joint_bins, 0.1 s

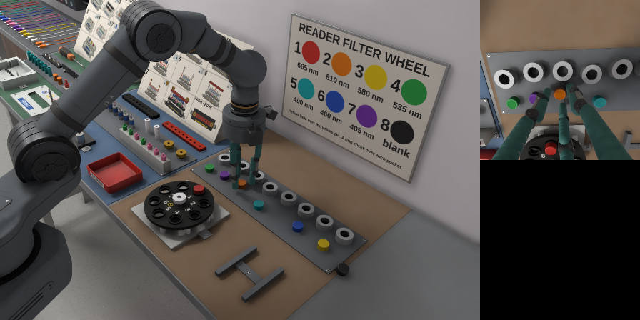R joints -5 36 43 85 -16 61 113, 579 -211 30, 0 0 -100, 33 -94 0, 38. Torso joints 730. Base. Camera -197 -570 705, 73 35 -59, 44 -90 3

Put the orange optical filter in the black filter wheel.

128 128 129 128 128 127 128 29 128 128 128 128
